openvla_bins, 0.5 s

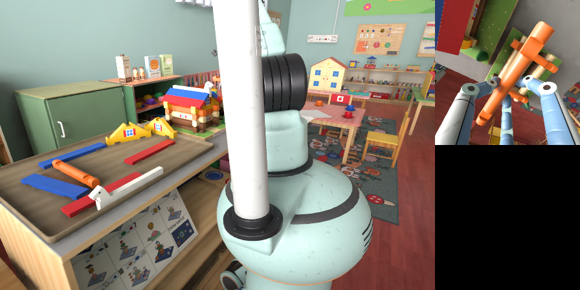R 73 -311 1160, -2 92 39, 56 -31 77, 29, tips 0 -21 149, 20 11 146, -21 10 147. Base. Camera 1197, 1 -92 -40

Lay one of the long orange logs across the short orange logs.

130 178 151 129 129 129 25 128 128 128 128 128 128 128 128 128 128 128 128
